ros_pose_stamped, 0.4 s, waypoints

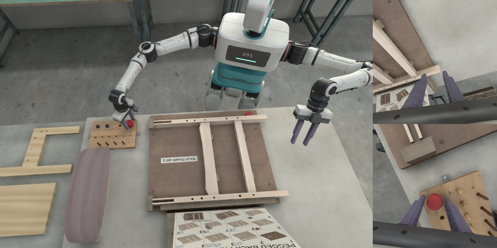R 512 -551 848, 0 0 -100, 98 -17 0, 54. L 484 309 1058, 50 5 -87, -10 99 0, 43. Base. Camera 982 -70 1911, -46 -13 -88, -28 96 0
right_pose: {position: {x: 0.5121, y: -0.5508, z: 0.8478}, orientation: {x: -0.766, y: -0.642, z: 0.002, w: 0.000}}
right_gripper: {position: 0.0543}
left_pose: {position: {x: 0.4840, y: 0.3090, z: 1.0581}, orientation: {x: -0.050, y: 0.964, z: 0.011, w: 0.259}}
left_gripper: {position: 0.0426}
base: {forward: 0.0000, left: 0.0000, turn_left: 0.000}

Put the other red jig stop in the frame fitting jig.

right_pose: {position: {x: 0.5118, y: -0.5510, z: 0.8475}, orientation: {x: -0.768, y: -0.640, z: 0.001, w: 0.000}}
right_gripper: {position: 0.0143}
left_pose: {position: {x: 0.4838, y: 0.3093, z: 1.0581}, orientation: {x: -0.050, y: 0.965, z: 0.011, w: 0.259}}
